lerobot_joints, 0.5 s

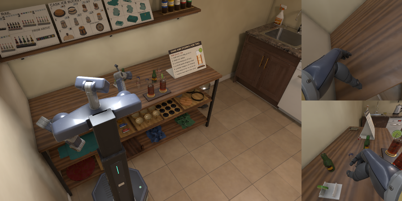R joints 19 45 -7 84 -26 -82 81, 632 -439 146, 64 -4 -77, 2 -100 7, 9, tips 15 30 124, 15 64 126, 6 43 74, -10 40 66, -21 39 60. L joints -5 20 45 128 13 -115 -35, 379 312 63, 0 -4 -100, -100 4 -1, 96, tips 15 12 123, 21 -106 124, 4 -106 125, -13 -107 122, -28 -104 102. Torso joints 553. Base. Camera -966 129 1328, 66 -34 -67, -48 -88 -3
{"right_j1.pos": 19.4, "right_j2.pos": 44.9, "right_j3.pos": -6.7, "right_j4.pos": 84.0, "right_j5.pos": -25.8, "right_j6.pos": -82.2, "right_j7.pos": 81.4, "right_grip.pos": 9, "right_thumb_x.pos": 15.1, "right_thumb_y.pos": 30.0, "right_thumb_z.pos": 124.4, "right_index_x.pos": 15.1, "right_index_y.pos": 63.7, "right_index_z.pos": 126.0, "right_middle_x.pos": 6.5, "right_middle_y.pos": 43.5, "right_middle_z.pos": 73.9, "right_ring_x.pos": -9.7, "right_ring_y.pos": 40.4, "right_ring_z.pos": 66.0, "right_little_x.pos": -21.4, "right_little_y.pos": 38.7, "right_little_z.pos": 59.8, "left_j1.pos": -5.2, "left_j2.pos": 20.4, "left_j3.pos": 45.3, "left_j4.pos": 127.7, "left_j5.pos": 13.4, "left_j6.pos": -114.9, "left_j7.pos": -34.5, "left_grip.pos": 100, "left_thumb_x.pos": 15.1, "left_thumb_y.pos": 12.0, "left_thumb_z.pos": 123.1, "left_index_x.pos": 21.1, "left_index_y.pos": -105.7, "left_index_z.pos": 124.2, "left_middle_x.pos": 4.0, "left_middle_y.pos": -106.2, "left_middle_z.pos": 125.3, "left_ring_x.pos": -12.5, "left_ring_y.pos": -106.9, "left_ring_z.pos": 121.5, "left_little_x.pos": -28.1, "left_little_y.pos": -104.4, "left_little_z.pos": 102.2, "t1.pos": 552.8, "forward.pos": 0.0, "left.pos": 0.0, "turn_left.pos": 0.0}

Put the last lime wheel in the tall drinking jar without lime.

{"right_j1.pos": 14.8, "right_j2.pos": 44.2, "right_j3.pos": -6.8, "right_j4.pos": 73.8, "right_j5.pos": -19.1, "right_j6.pos": -67.5, "right_j7.pos": 85.1, "right_grip.pos": 9, "right_thumb_x.pos": 15.0, "right_thumb_y.pos": 30.1, "right_thumb_z.pos": 124.4, "right_index_x.pos": 15.0, "right_index_y.pos": 63.5, "right_index_z.pos": 125.9, "right_middle_x.pos": 6.5, "right_middle_y.pos": 43.5, "right_middle_z.pos": 74.0, "right_ring_x.pos": -9.8, "right_ring_y.pos": 40.5, "right_ring_z.pos": 66.1, "right_little_x.pos": -21.2, "right_little_y.pos": 38.7, "right_little_z.pos": 59.8, "left_j1.pos": -5.3, "left_j2.pos": 20.3, "left_j3.pos": 45.4, "left_j4.pos": 127.8, "left_j5.pos": 13.5, "left_j6.pos": -114.8, "left_j7.pos": -34.5, "left_grip.pos": 100, "left_thumb_x.pos": 15.1, "left_thumb_y.pos": 12.0, "left_thumb_z.pos": 123.1, "left_index_x.pos": 21.1, "left_index_y.pos": -105.7, "left_index_z.pos": 124.2, "left_middle_x.pos": 4.0, "left_middle_y.pos": -106.2, "left_middle_z.pos": 125.3, "left_ring_x.pos": -12.5, "left_ring_y.pos": -106.9, "left_ring_z.pos": 121.5, "left_little_x.pos": -28.1, "left_little_y.pos": -104.4, "left_little_z.pos": 102.2, "t1.pos": 553.2, "forward.pos": 0.0, "left.pos": 0.2, "turn_left.pos": 0.0}
